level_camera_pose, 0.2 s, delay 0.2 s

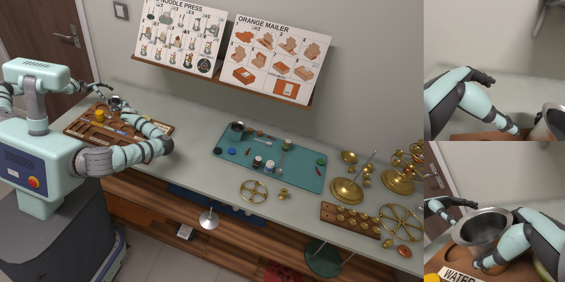R -446 990 1224, -80 49 33, 35 -5 93, 57, tips 14 0 105, 17 70 106, 3 70 105. L -508 964 1310, 86 49 -17, -19 0 -98, 81, tips 13 9 104, 18 -85 105, 3 -87 105. Base. Camera 1056, 7 70 71, 100 -9 0
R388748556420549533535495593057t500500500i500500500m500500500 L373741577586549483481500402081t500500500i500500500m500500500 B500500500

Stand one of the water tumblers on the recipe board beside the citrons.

R389748556420549533536495593043t500507501i500495500m500497500 L374735577586549483481500402080t500500501i500498500
